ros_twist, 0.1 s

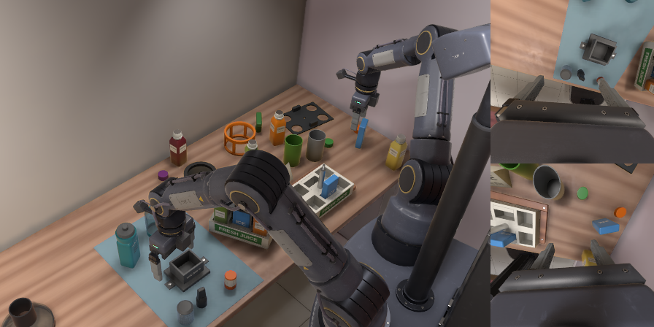R 384 -546 943, 0 0 -100, 11 -99 -1, 72. L 498 252 961, 0 0 -100, 0 -100 0, 110. Base. Camera -95 878 2092, 39 -61 -68, -82 -57 4

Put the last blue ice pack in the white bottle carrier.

right_twist: {linear: {x: 0.035, y: -0.261, z: -0.062}, angular: {x: 0.00, y: -0.07, z: 0.34}}
right_gripper: {position: 0.072}
left_twist: {linear: {x: 0.000, y: 0.000, z: 0.000}, angular: {x: 0.00, y: 0.00, z: 0.00}}
left_gripper: {position: 0.110}
cmd_vel: {linear: {x: 0.000, y: 0.000}, angular: {z: 0.00}}
